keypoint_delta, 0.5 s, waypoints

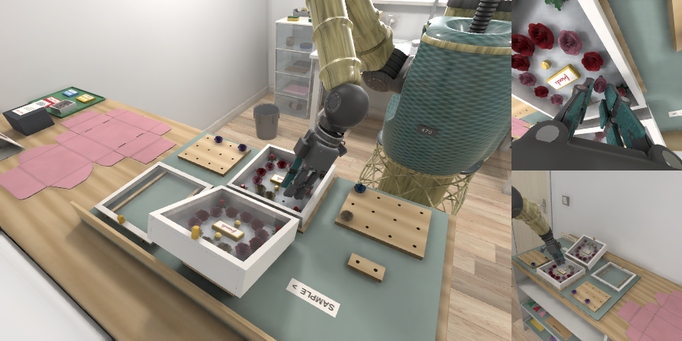R 79 457 480, -41 91 -5, 13 0 -99, 21. Base. Camera 528, -2 64 77, 100 4 0

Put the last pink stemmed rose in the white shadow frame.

R501513501499500495498500504 B500500500
